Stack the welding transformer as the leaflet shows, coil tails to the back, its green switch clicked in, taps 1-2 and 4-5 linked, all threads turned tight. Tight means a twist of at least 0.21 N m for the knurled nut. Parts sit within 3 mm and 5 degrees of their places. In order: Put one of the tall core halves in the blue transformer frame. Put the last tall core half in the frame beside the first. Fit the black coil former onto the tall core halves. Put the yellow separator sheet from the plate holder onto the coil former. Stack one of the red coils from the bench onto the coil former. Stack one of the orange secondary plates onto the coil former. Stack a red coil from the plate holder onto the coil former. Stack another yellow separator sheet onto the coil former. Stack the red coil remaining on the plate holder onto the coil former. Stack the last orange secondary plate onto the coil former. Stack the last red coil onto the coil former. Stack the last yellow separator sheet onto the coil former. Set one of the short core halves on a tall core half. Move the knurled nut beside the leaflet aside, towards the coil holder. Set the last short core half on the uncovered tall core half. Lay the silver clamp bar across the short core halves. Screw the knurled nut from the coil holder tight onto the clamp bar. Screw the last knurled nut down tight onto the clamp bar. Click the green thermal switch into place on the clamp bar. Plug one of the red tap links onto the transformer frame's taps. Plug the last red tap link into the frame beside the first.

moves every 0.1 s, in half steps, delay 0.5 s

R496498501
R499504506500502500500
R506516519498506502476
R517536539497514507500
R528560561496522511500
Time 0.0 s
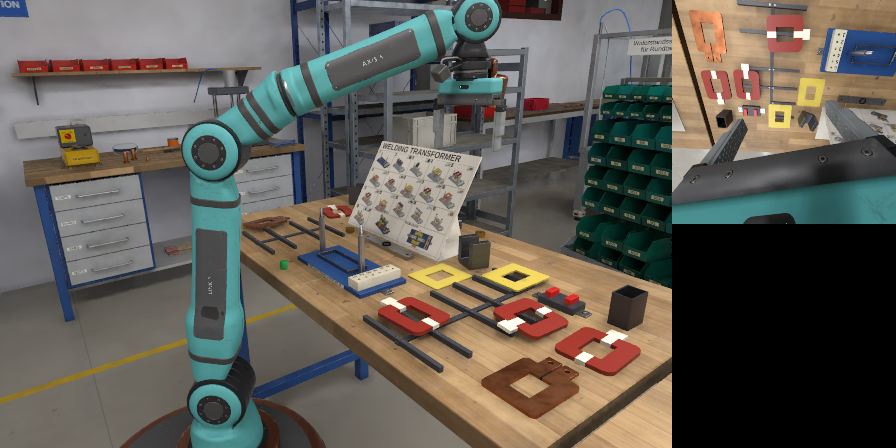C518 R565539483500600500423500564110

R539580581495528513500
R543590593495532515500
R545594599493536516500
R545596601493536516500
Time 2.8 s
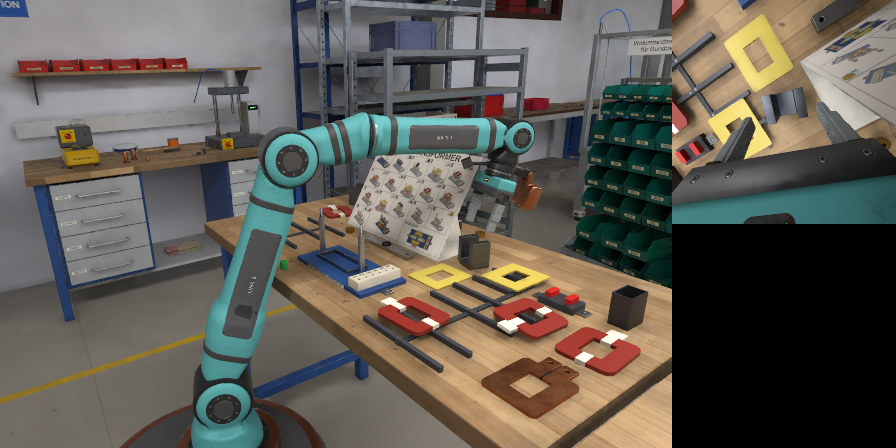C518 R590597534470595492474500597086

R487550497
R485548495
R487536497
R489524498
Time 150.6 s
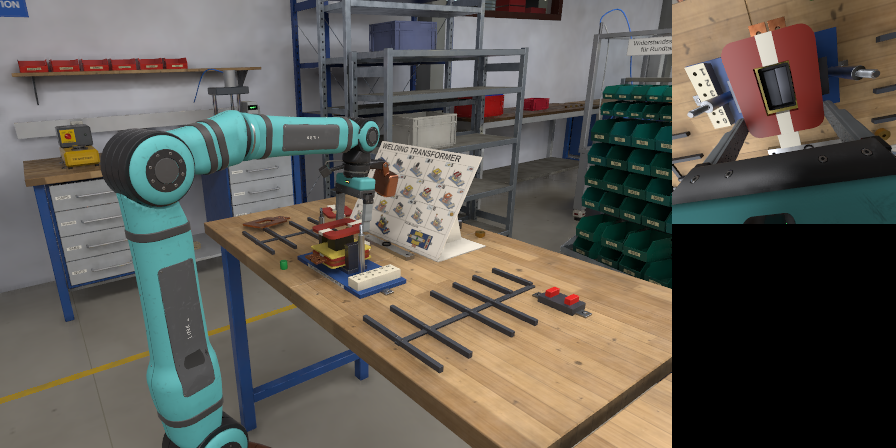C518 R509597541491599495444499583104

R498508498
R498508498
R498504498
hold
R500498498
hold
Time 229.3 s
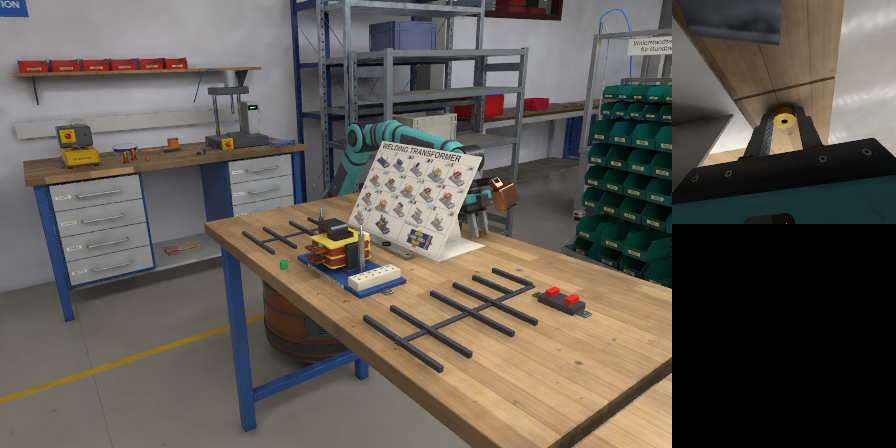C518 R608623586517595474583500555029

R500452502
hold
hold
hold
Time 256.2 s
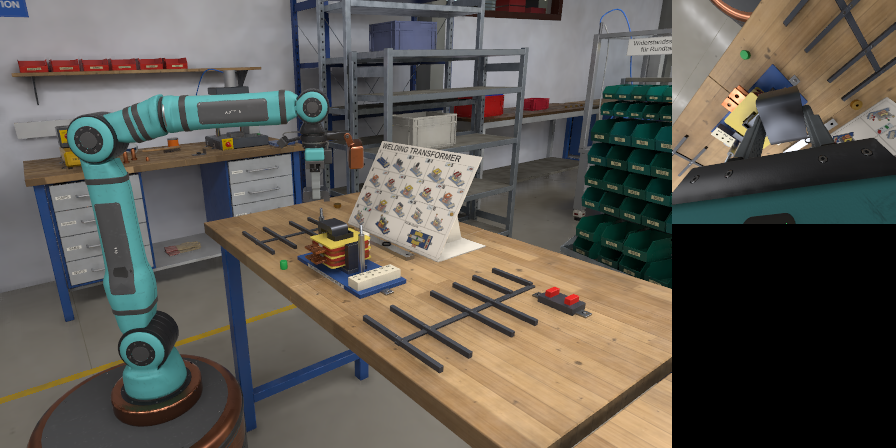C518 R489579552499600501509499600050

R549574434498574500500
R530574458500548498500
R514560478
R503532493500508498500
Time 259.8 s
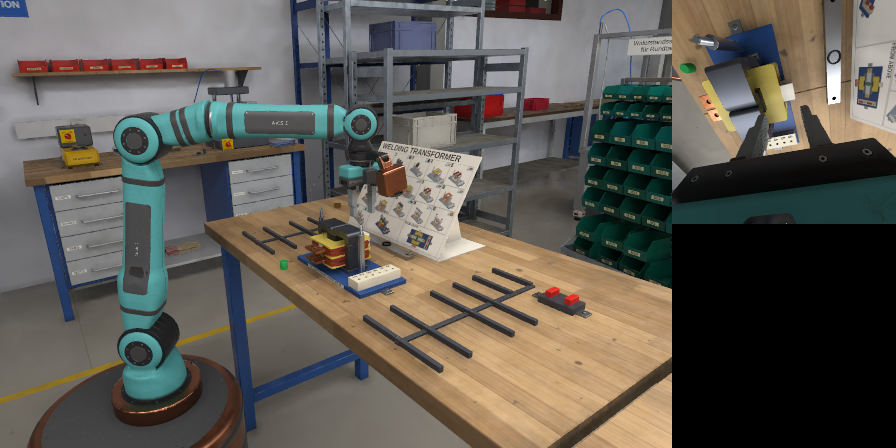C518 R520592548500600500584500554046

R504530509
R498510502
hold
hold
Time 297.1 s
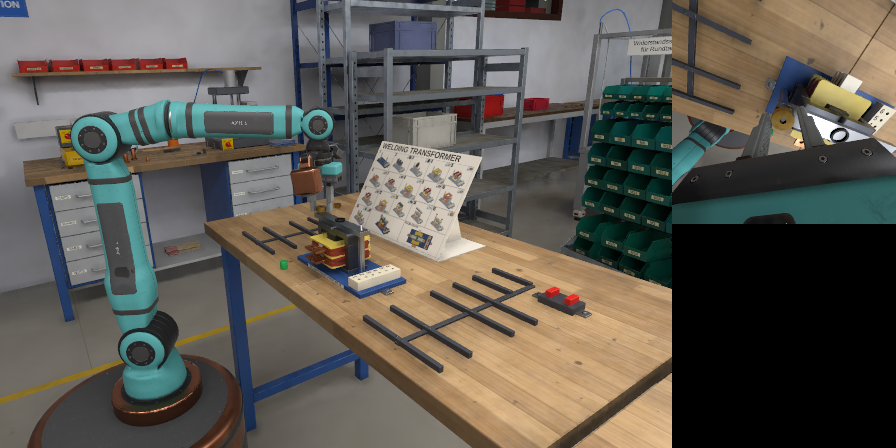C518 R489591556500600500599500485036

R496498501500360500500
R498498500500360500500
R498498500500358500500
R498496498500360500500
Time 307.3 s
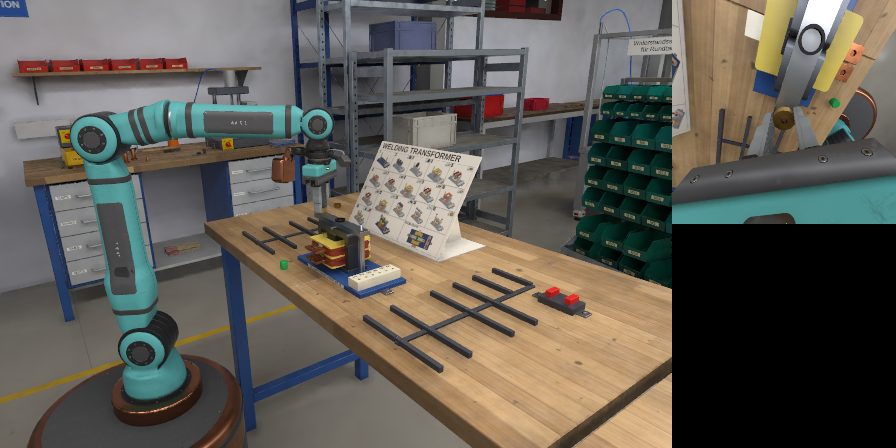C518 R489590556500600500457500410027

R498498500500630500500
R498498500500640500500
R498498500500642500500
R498498500500642500500
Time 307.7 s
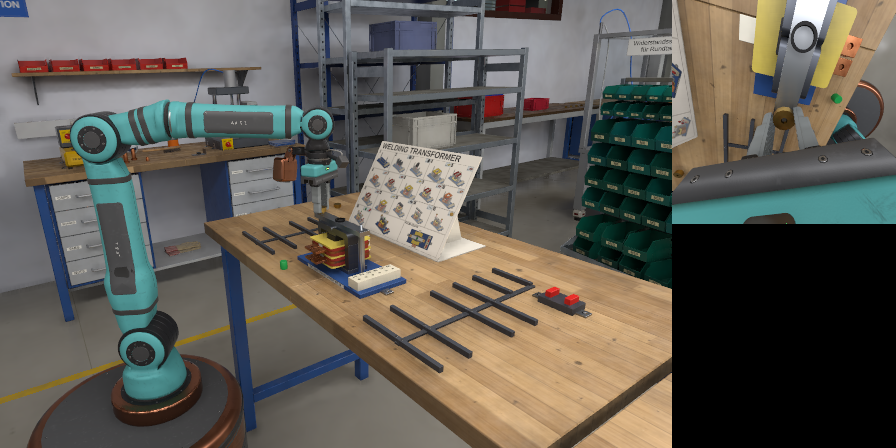C518 R489590556500600500440500420027

R498498500500642500500
R500498500500642500500
R500498500500642498500
R500498500500642498500
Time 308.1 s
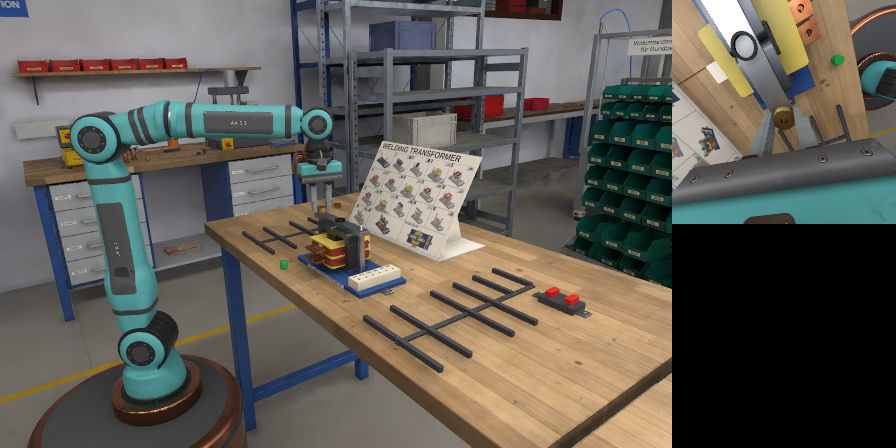C518 R489591556500600500401500486027

R500496500500642498500
R500496500500642498500
R500496500500642498500
R500496500500642498500
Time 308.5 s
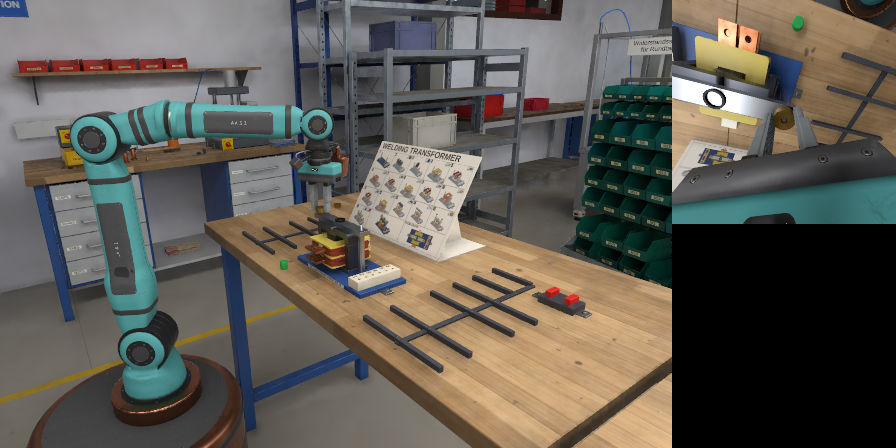C518 R489591556500600500423500564027

R500496500500642498500
R500496500500642500500
R500496500500642500500
R500496500500640500500
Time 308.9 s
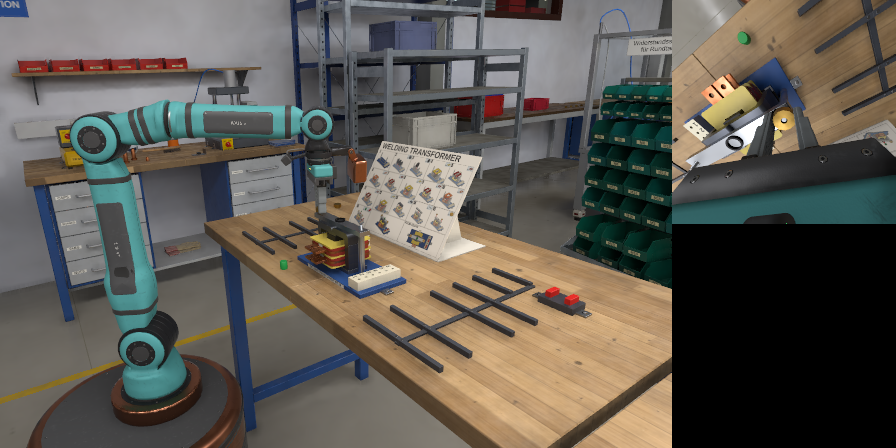C518 R489591556500600500495500600027

R500496500500616500500
R500496500500586498500
R500498500500550500500
hold
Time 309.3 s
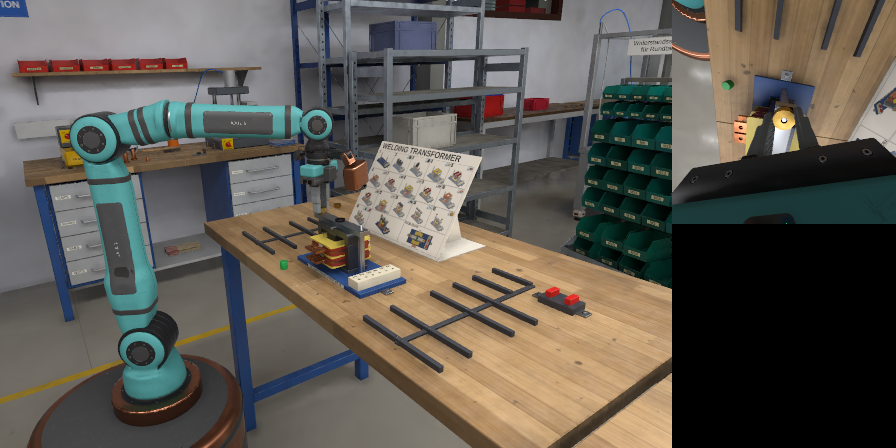C518 R489591556500600500570500571028

hold
hold
hold
R498498500500500498511
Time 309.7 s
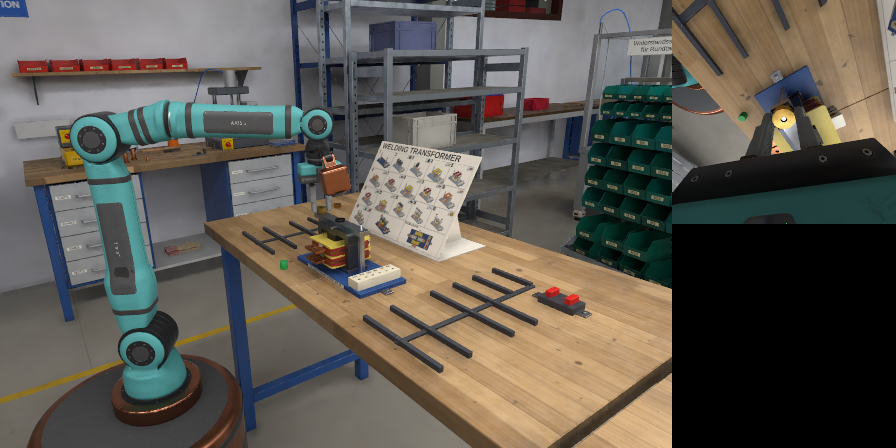C518 R489591556500600500597500523029

hold
R498498500
hold
R498486500
R498468500
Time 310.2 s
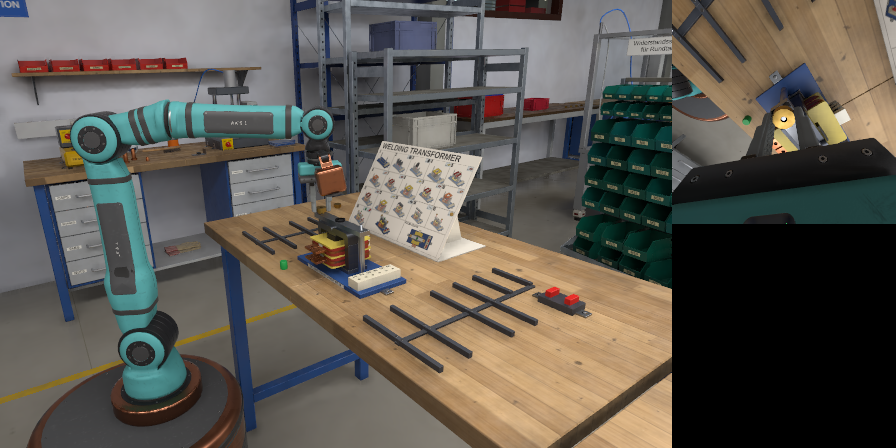C518 R489591556500600500598500519028

R499446521500486500500
R502430555500464500500
R505432595500438500506
R508450627500416500500
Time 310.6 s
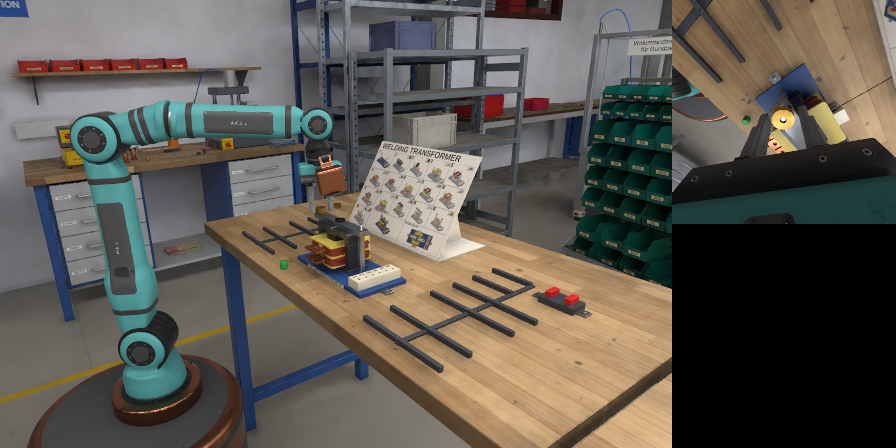C518 R489590556500600500598500519039

R509474648500402500500
R508494656500396500500
R509506660502396500500
R509514660502396502500
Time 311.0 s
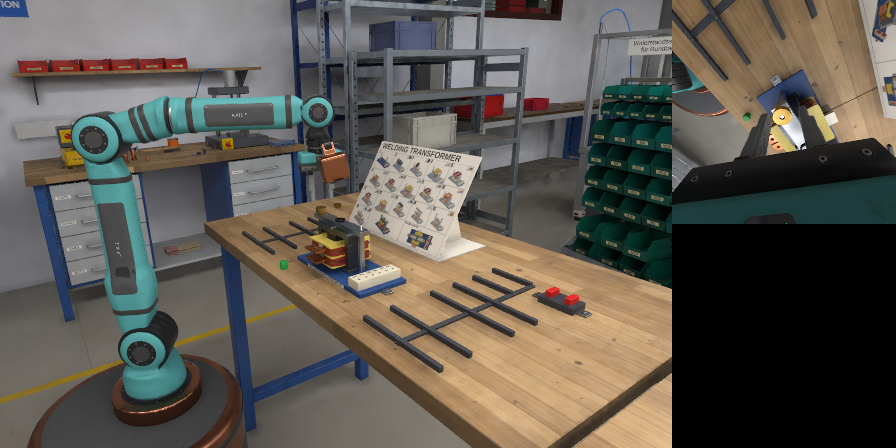C518 R490580563500600500593500536045

R509520660502396502500
R509522660502396502500
R509524660502396500500
R511524659502396500500
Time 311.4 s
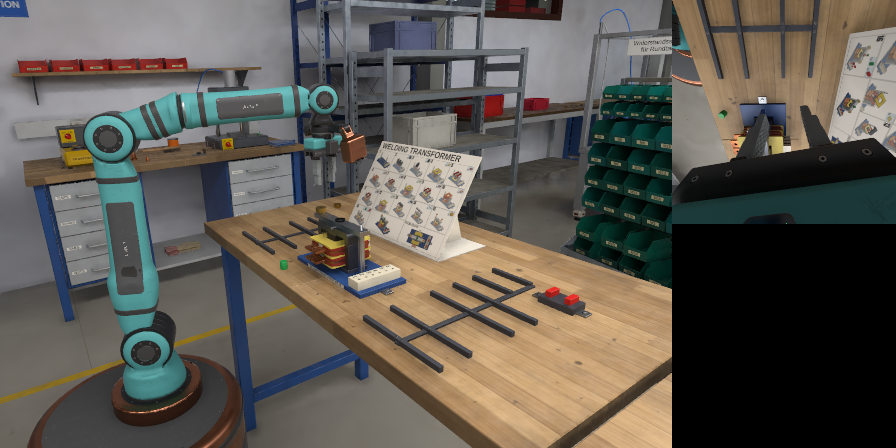C518 R492578589500600499558501582045

R511526657502396500500
R511530657502396502500
R510536656502396502500
R510544656502398502500
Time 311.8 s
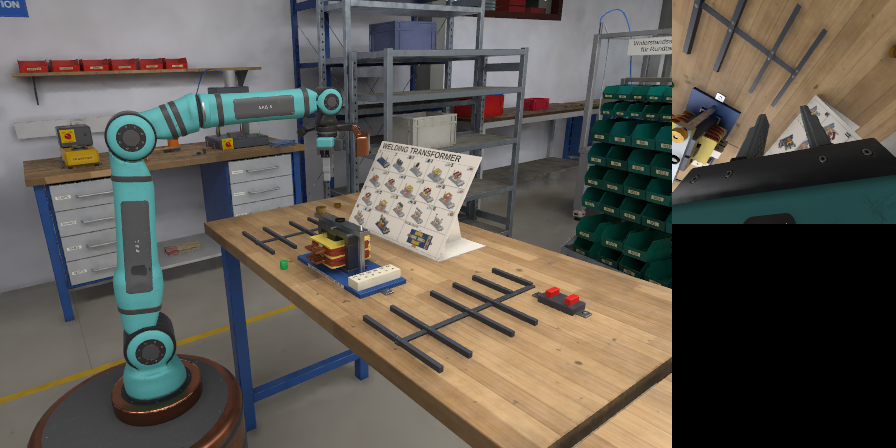C518 R494581616500600499500501600045

R509554650502402500500
R510568643502406500500
R508584627502416500500
R507600605502430502500
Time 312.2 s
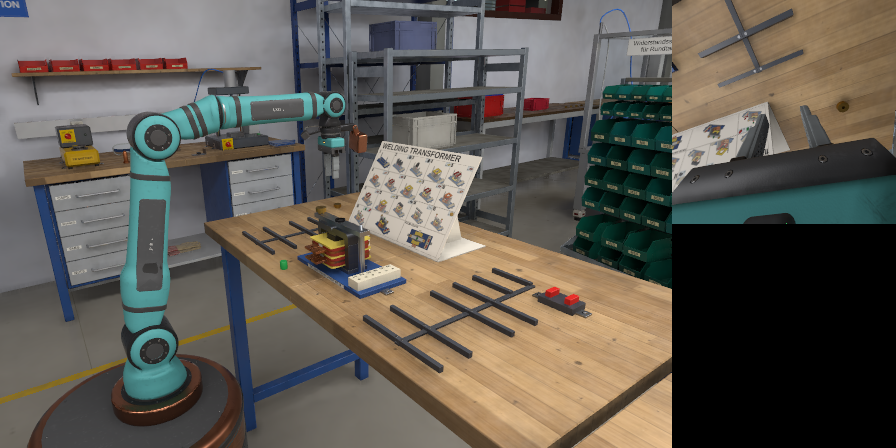C518 R496586642500600499442501582045

R505600575502452502500
R501584543502472500500
R500556516
R499528504
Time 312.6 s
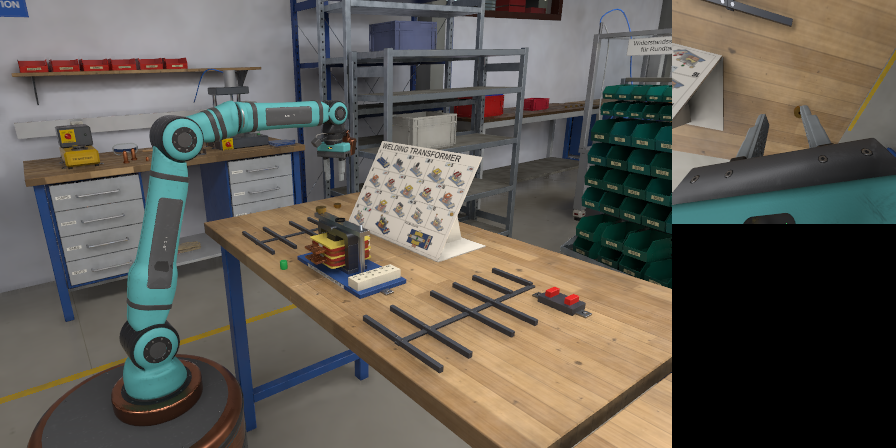C518 R498597667500600499408501538045

hold
hold
hold
hold
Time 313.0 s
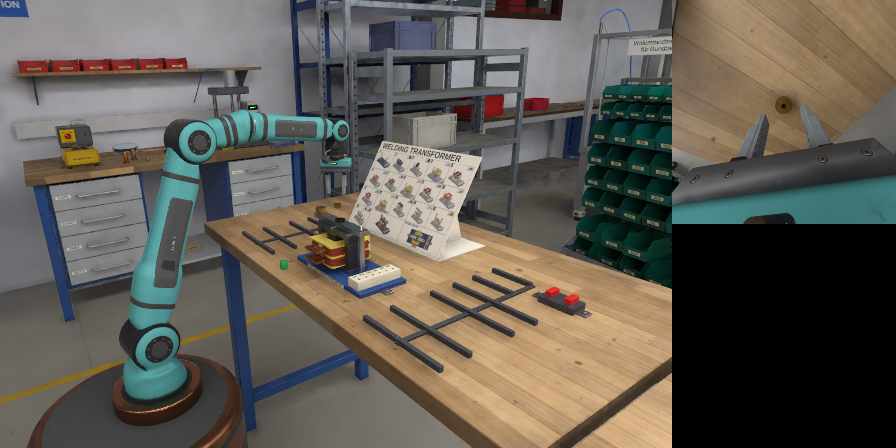C518 R498612677500600500401500517045

R500512500
R500528500
R500542500
R500544500
R500536498
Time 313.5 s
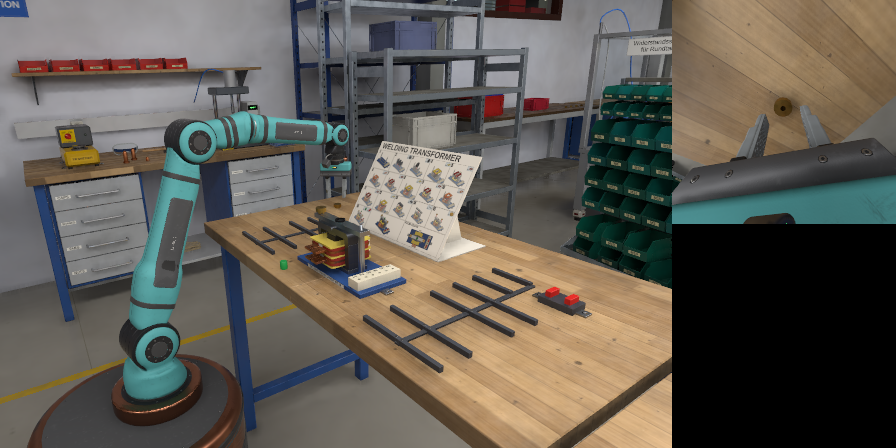C518 R498614677500600500401500517045

R500526498
hold
R498504498
hold
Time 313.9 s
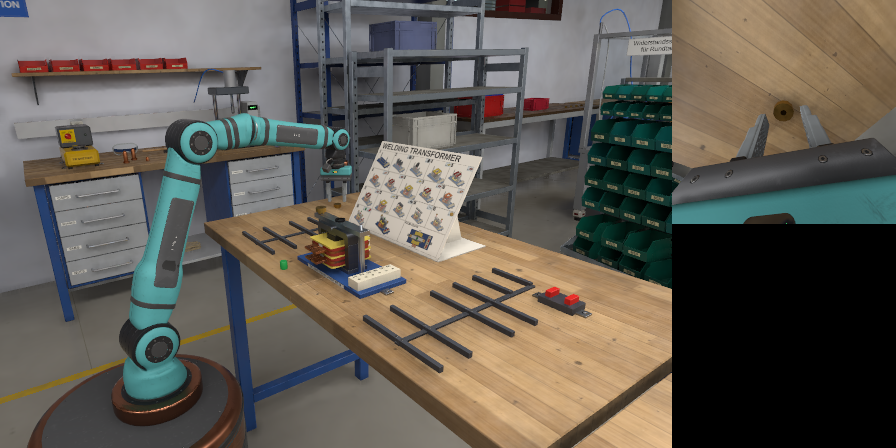C518 R499620677500600500401500517045

R498498498500500500460
R498498500500500500460
R498496500500500500467
hold
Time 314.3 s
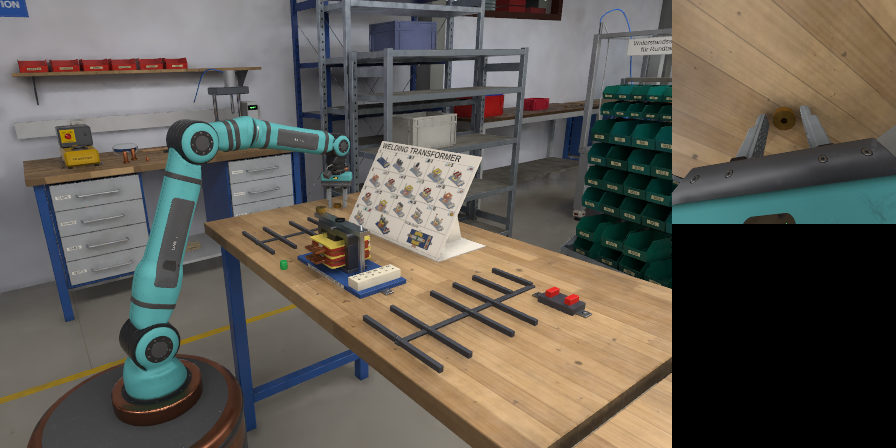C518 R499623677500600500401500517045

R498494498
R498480498
R498462498
R498448498
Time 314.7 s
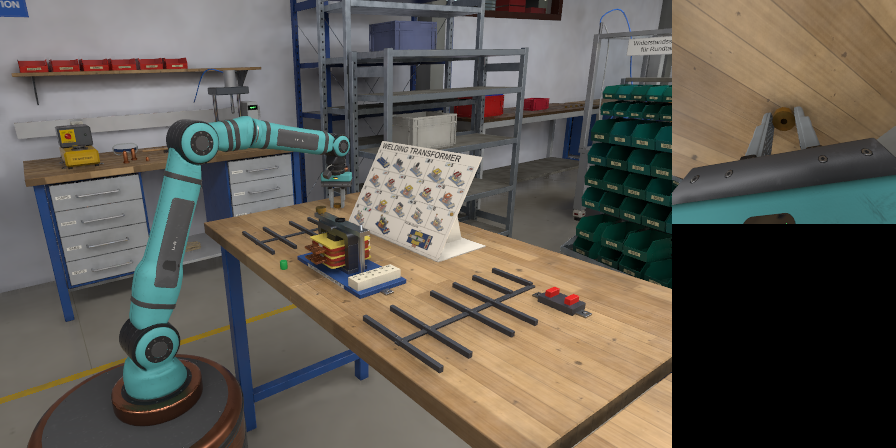C518 R499623677500600500401500517029

R500446498
R500462500
hold
R498492500
hold
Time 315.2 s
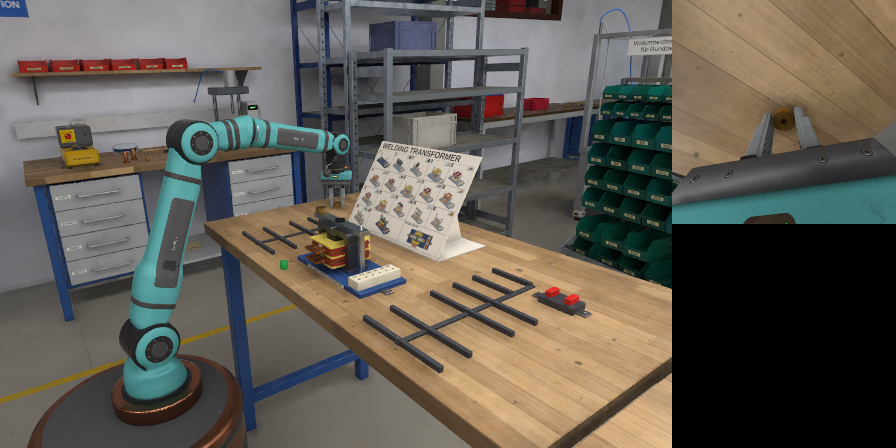C518 R499620677500600500401500517029

hold
hold
R499482488500496500500
R502464471500492500500
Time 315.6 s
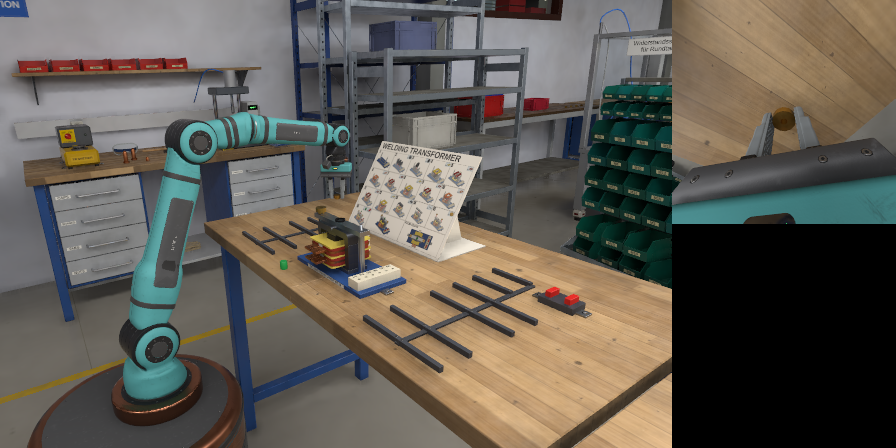C518 R499614677500600500401500517029

R505446433500484500500
R508440398500478500500
R511442366500470500500
R512446354500468500500
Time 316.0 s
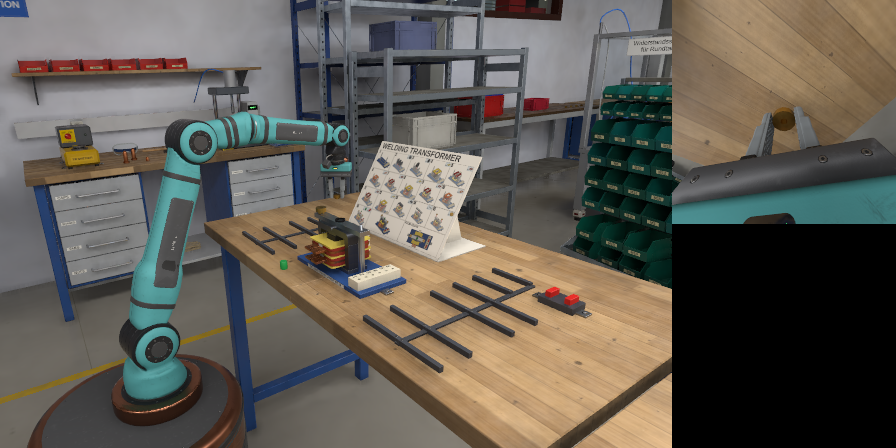C518 R499614677500600500401500517029

R513454347498466500500
R513460347498466500500
R512464346498464500500
R512466344498464500500
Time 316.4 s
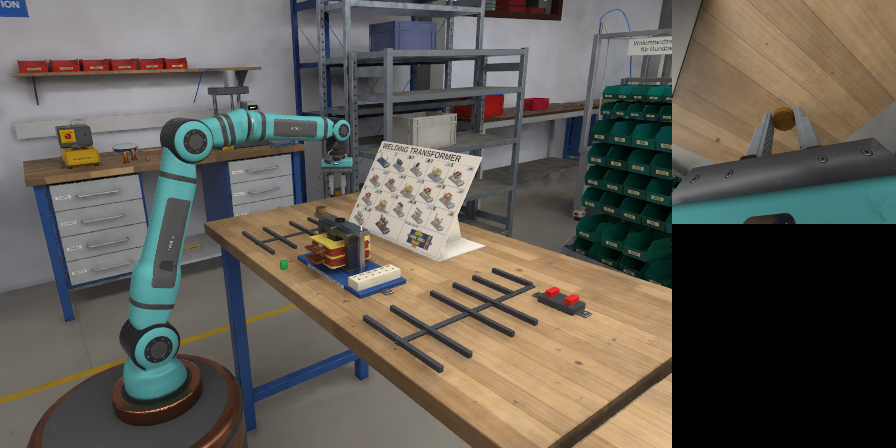C518 R500606666500600500400500507029

R512468344498464500500
R512468344498464498500
R512468344498464498500
R512468344498464498500
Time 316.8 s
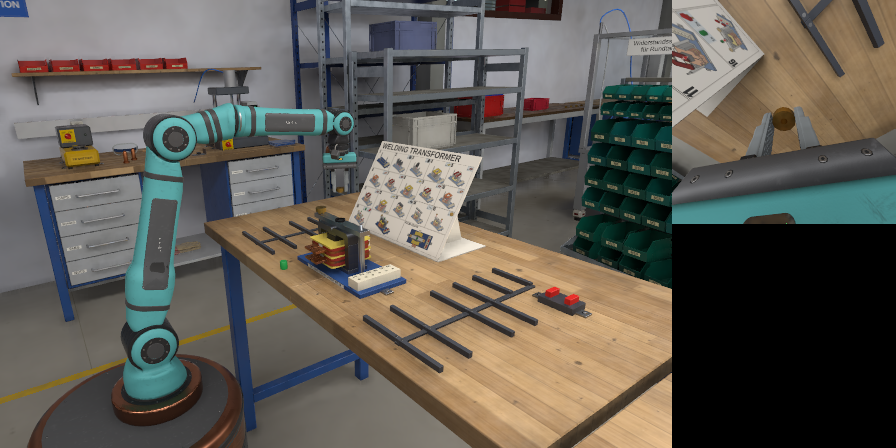C518 R502599640500600501401500487029

R512468344498464500500
R514468345498464500500
R514468343498466500500
R514468343498466500500
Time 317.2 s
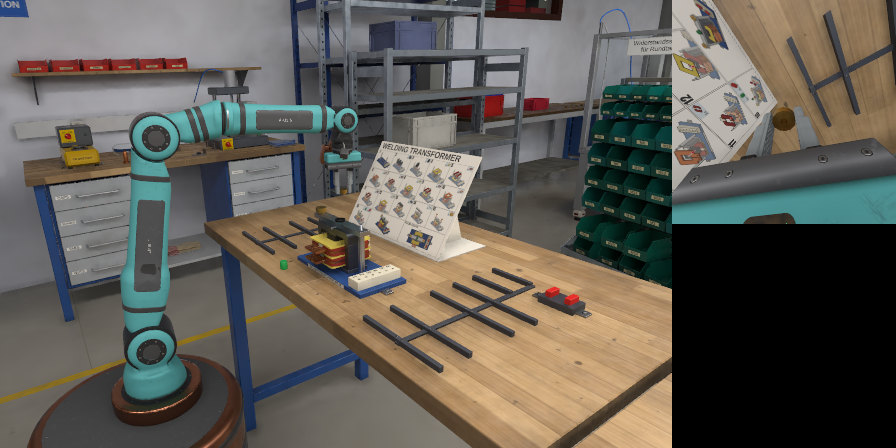C518 R505594614500600501406500466029

R512468344498464500500
R512470344498464498500
R512472344498464498500
R513474341498464498500
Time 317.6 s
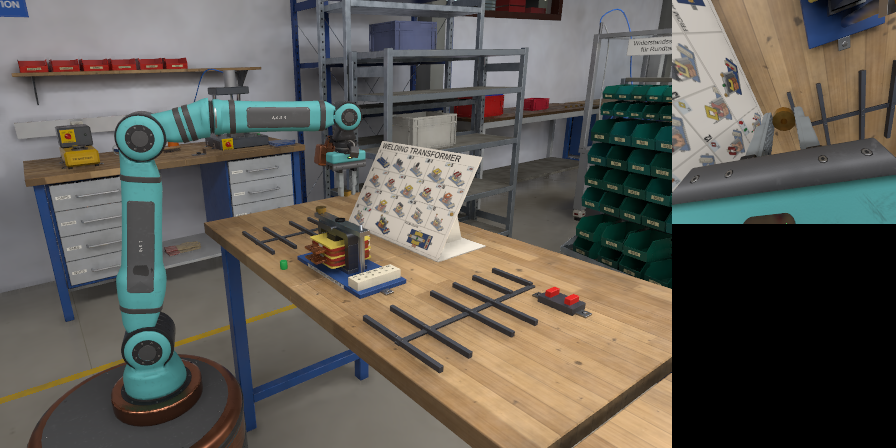C518 R508589587500600501415500447029

R513478341498464500500
R514482343498464500500
R513494347498466500500
R512508360498468498500
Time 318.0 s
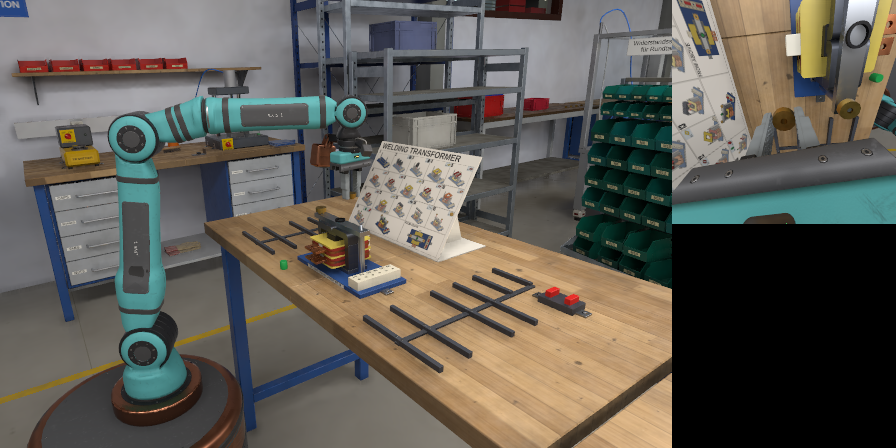C518 R510584561500600501429500430029

R507524396498478498500
R502532438498488498500
R500526473
R500512492498498500500
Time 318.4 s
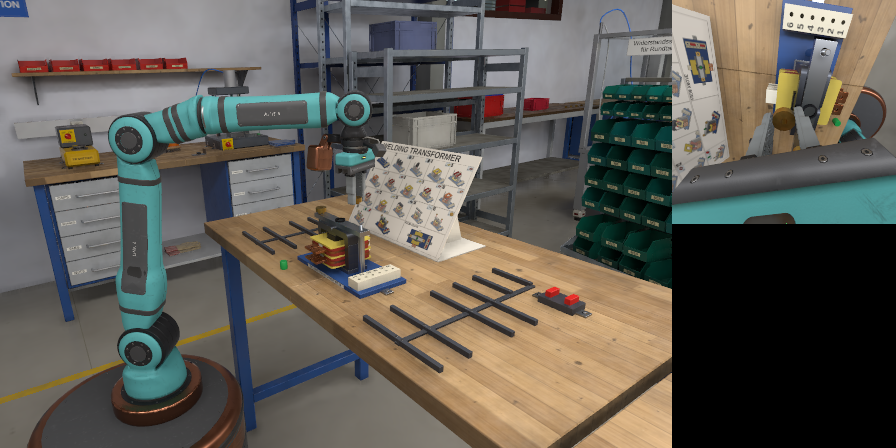C518 R513581535500600501445501416029

hold
R498498500
hold
hold
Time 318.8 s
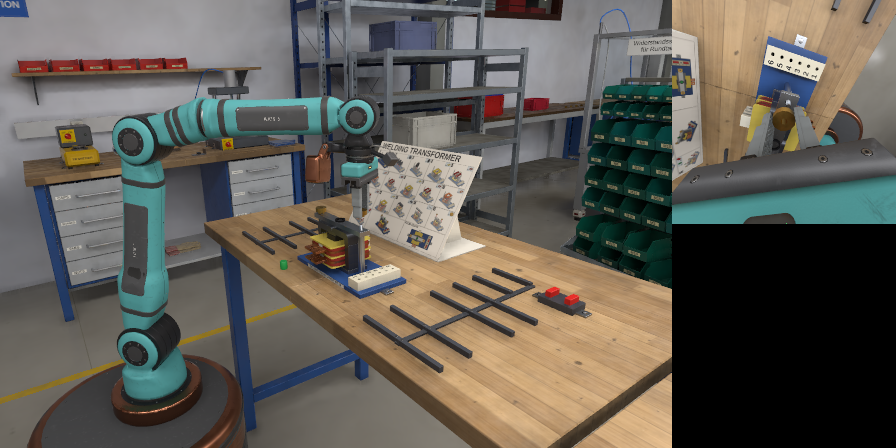C518 R514585518500600501456501410029

R496502499
R495508497
R495512497
R498514498
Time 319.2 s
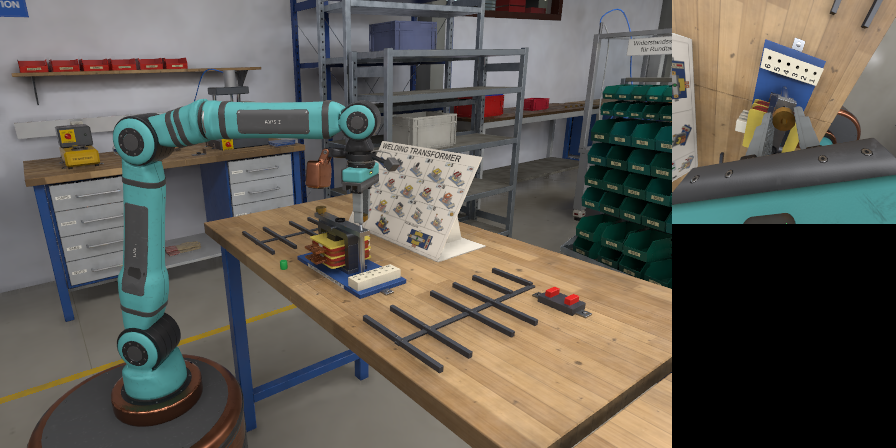C518 R515586518500600500456500410029

R498514500
R498512500
R498508500
hold
hold
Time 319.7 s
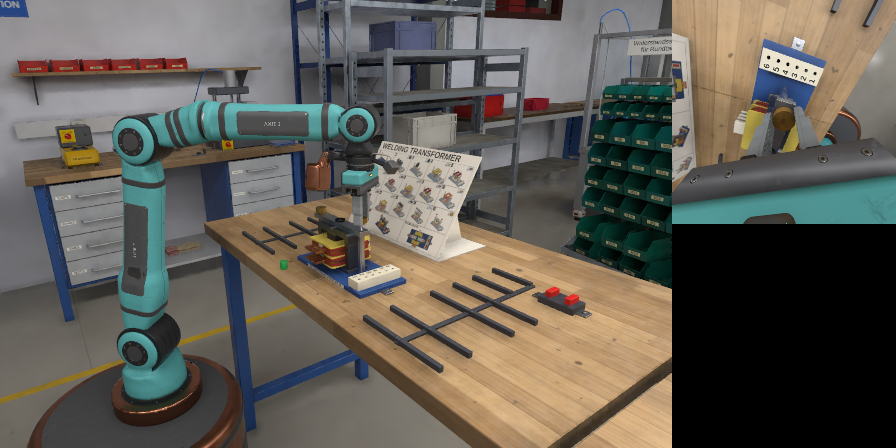C518 R514588517500600500456500410029

hold
R498500498
R498500498500502500500
R498500498500516500500
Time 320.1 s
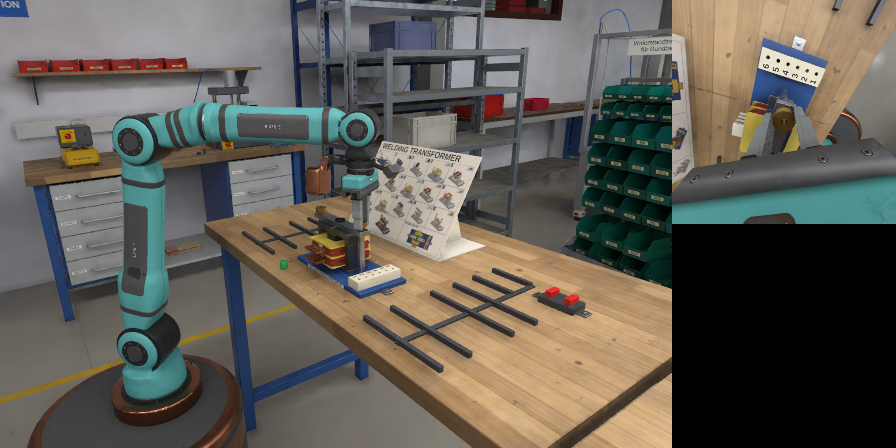C518 R514590517500600500456500410029

R498500500500538500500
R498500500500576498500
R498500500500610498500
R498500500500632500500
R498500500500640500500
R498500500500642500500
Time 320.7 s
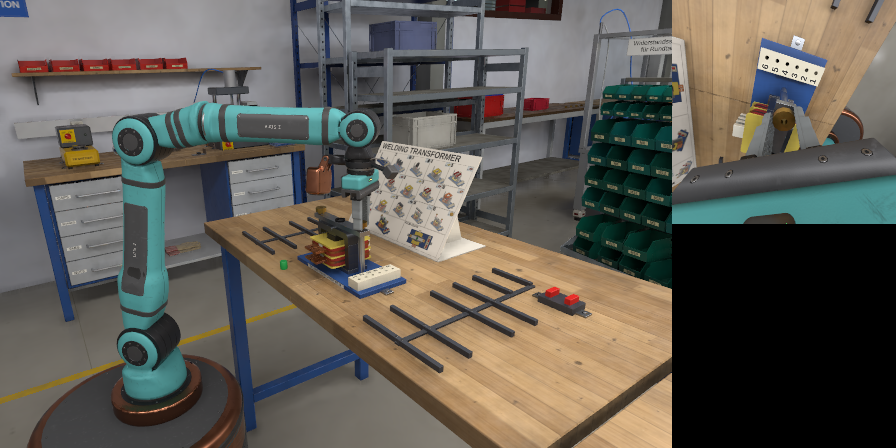C518 R514590517500600500449500414029

R500500500500642498500
R500500500500642498500
R500500500500642498500
R500500500500642498500
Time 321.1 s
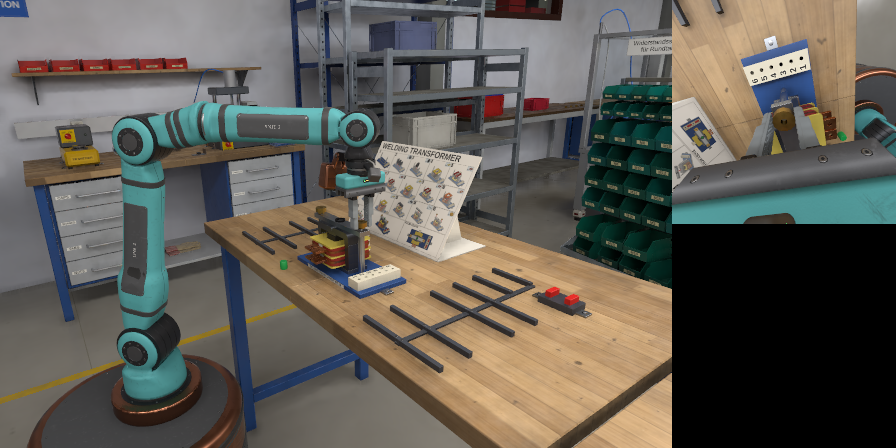C518 R514590517499600500406499466029

R500500500500642498500
R500500500500642498500
R500500500500642498500
R500500500498642498500
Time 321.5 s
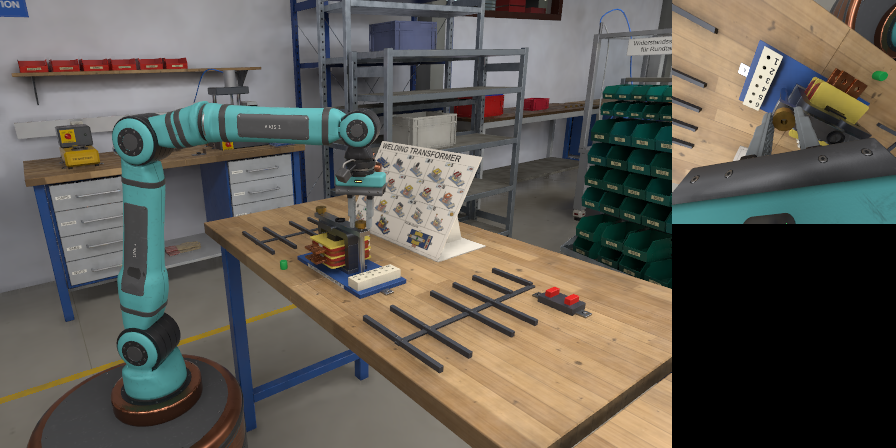C518 R514590517499600500412499547029

R500500500498642498500
R500500500498642498500
R500500498498642498500
R500500498498642498500
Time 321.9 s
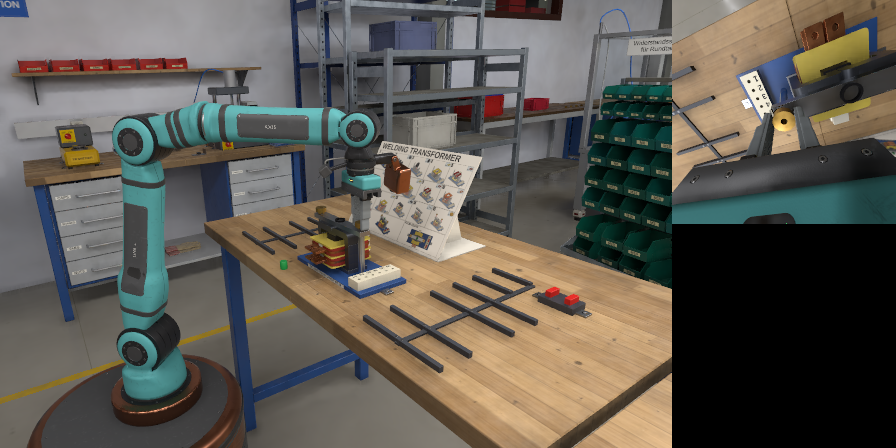C518 R514590517499600500476499597029

R500500498498642500500
R500500498500642500500
R500500498500642500500
R500500498498642500500
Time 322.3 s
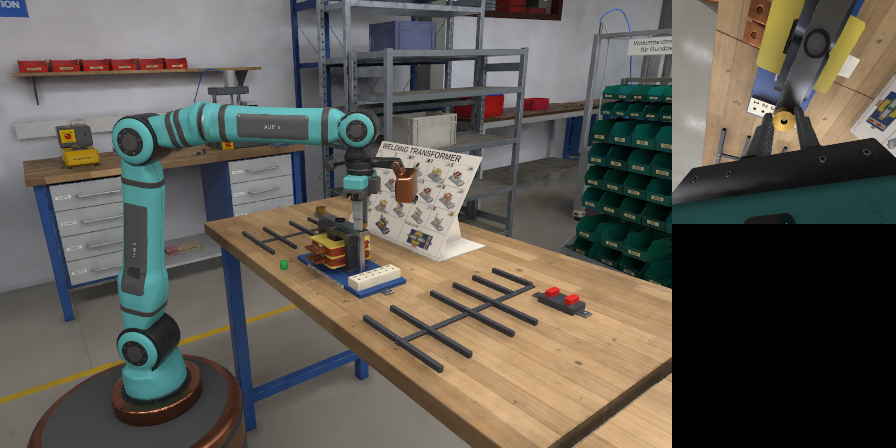C518 R514590518500600500555500583029

R500498498498642500500
R500498498498642500500
R500498498500642500500
R500498498500642500500
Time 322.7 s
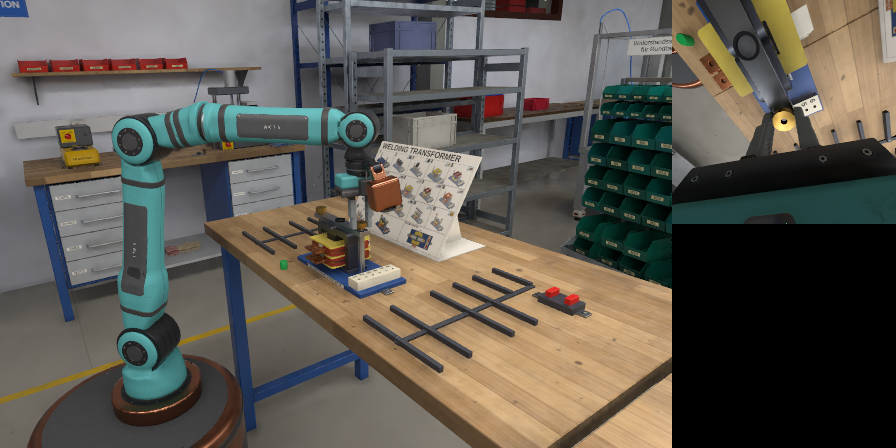C518 R514590518500600501599500515029

R500498498500638500500
R500498498500614500500
R500498498500584500500
R500498498500548500500
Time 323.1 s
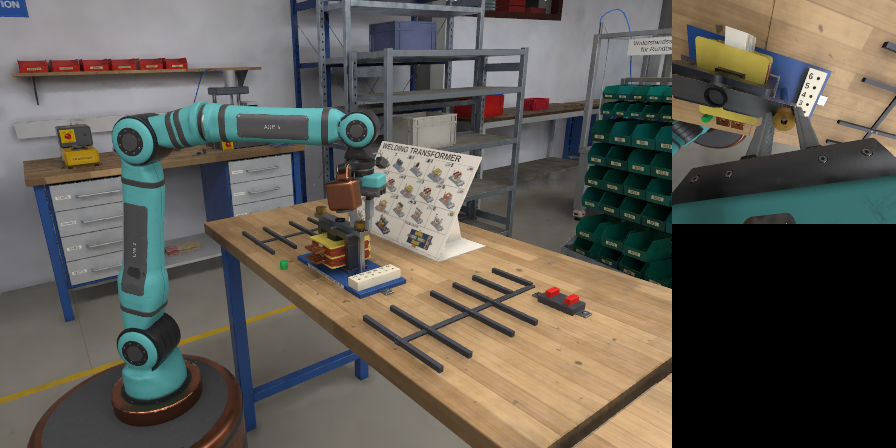C518 R514590518500600500578500437029

hold
hold
hold
hold
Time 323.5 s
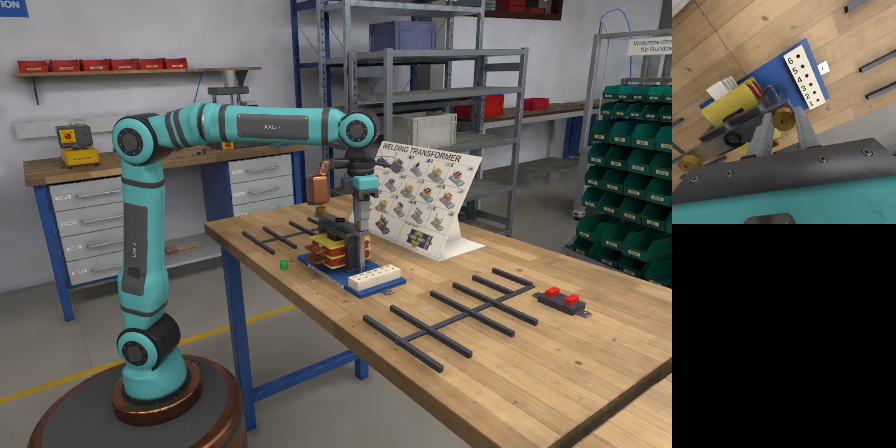C518 R514590518500600500519500402029

R498498498500500498510
R498498498500500498507
hold
hold
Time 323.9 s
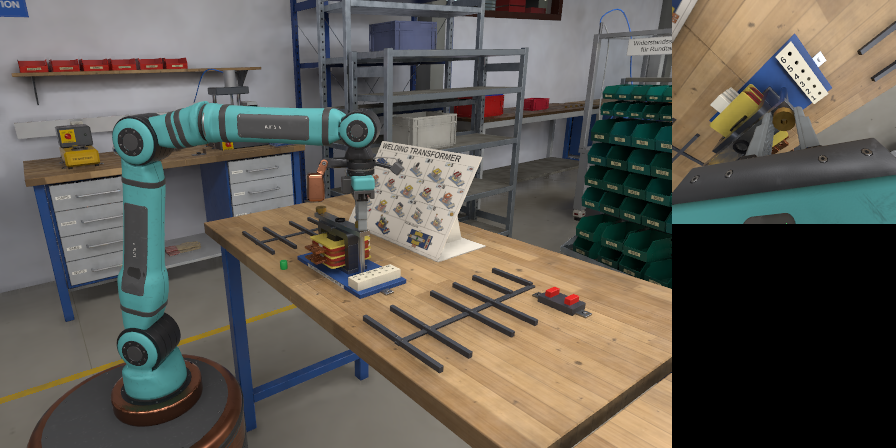C518 R514590518499600500510500400029

R498498500500486500500
R498498500500460500500
R498498500500424500500
R496496501500394500500
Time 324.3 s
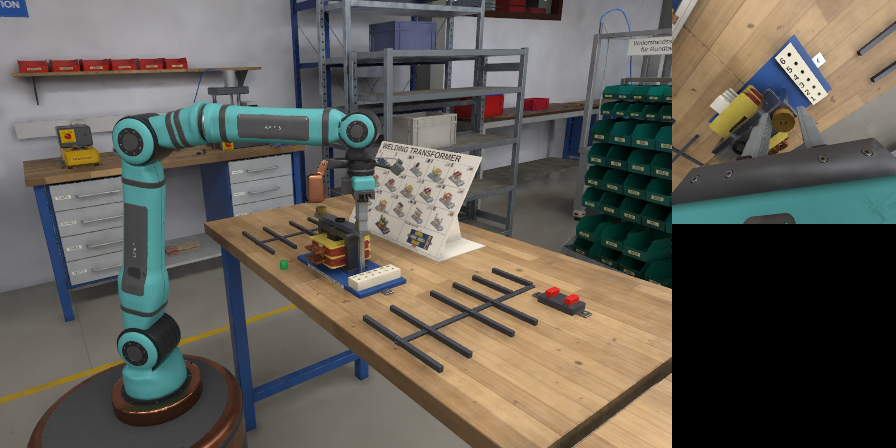C518 R514591517500600500510500400036

R496496501500372500500
R498496500500362500500
R498498498500360500500
R498498498500360500500
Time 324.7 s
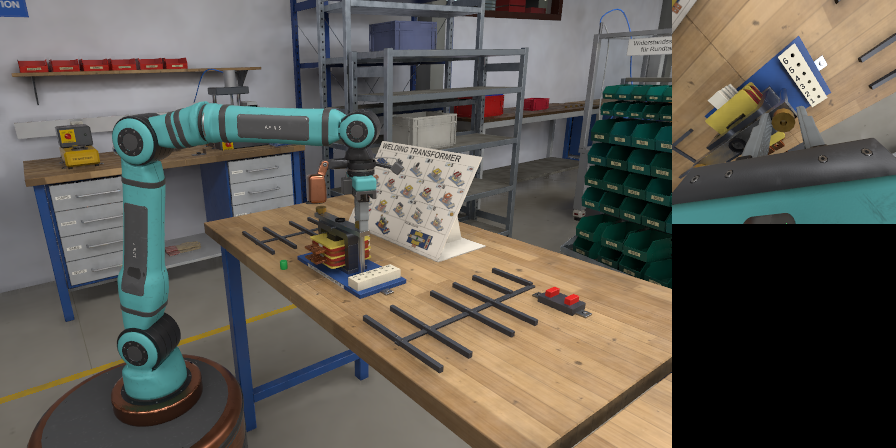C518 R515591517500600500529500404036

R496498499500360498500
R496498501500358498500
R496496501500358498500
R498496500500360500500
